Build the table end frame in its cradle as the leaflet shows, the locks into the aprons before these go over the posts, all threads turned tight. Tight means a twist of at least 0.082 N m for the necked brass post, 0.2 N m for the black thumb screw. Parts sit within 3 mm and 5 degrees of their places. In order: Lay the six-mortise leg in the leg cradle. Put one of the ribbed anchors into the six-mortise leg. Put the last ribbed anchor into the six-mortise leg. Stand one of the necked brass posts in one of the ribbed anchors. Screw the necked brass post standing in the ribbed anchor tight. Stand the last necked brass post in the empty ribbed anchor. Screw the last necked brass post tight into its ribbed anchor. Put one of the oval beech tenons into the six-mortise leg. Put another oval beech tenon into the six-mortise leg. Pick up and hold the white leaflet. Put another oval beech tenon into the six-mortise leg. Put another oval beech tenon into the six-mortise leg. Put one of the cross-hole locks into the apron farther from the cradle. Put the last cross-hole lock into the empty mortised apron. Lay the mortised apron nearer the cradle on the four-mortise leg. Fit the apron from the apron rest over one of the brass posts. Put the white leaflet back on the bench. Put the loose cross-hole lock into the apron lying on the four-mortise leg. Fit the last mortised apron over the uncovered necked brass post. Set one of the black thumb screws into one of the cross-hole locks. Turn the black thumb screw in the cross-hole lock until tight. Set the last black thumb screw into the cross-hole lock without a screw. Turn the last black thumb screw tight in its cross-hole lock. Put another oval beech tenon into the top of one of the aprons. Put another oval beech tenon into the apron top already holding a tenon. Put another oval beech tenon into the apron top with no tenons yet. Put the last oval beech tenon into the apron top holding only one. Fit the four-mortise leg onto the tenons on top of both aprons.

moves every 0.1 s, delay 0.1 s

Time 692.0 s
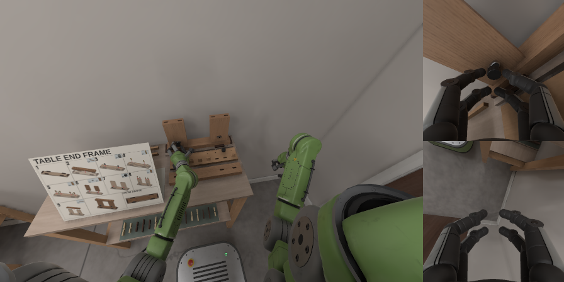C548 R589657342507599516457489590020t519482647i518518646m482518647r482482647e555623267 L452652374463526589566575506028t518523646i518478646m482489643r482510643e454637244

L504502500509496450500t500500501m500492502r500510503
L505502500510496450500m500494501
L505500500511496450500m500496501
L505500500513497451500r500502501
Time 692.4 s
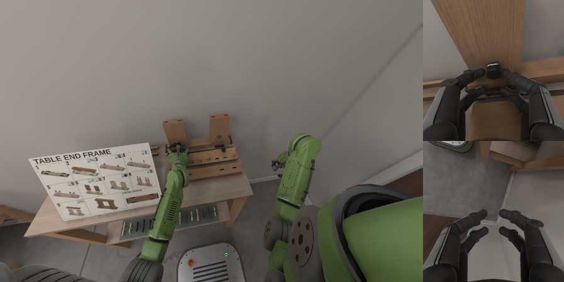C548 R589657342507599516457489590020t519482647i518518646m482518647r482482647e555623267 L454653375480535592598511517029t518522647i518478646m482480646r482521646e453638241

L505499501515498451500
L503500500513499462500
L501499500508500480500
hold
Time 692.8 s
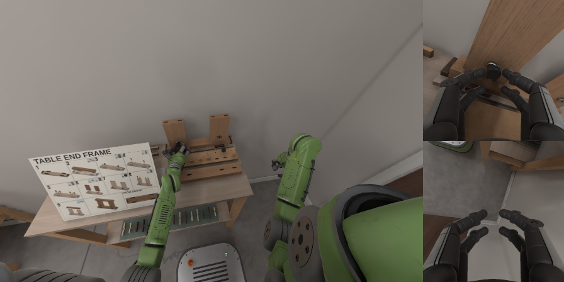C548 R589657342507599516457489590020t519482647i518518646m482518647r482482647e555623267 L457653375497523597583446516029t518522647i518477646m482477646r482522647e452640238

hold
hold
Lt500494500i500504500m500504500r500495500
L500499498
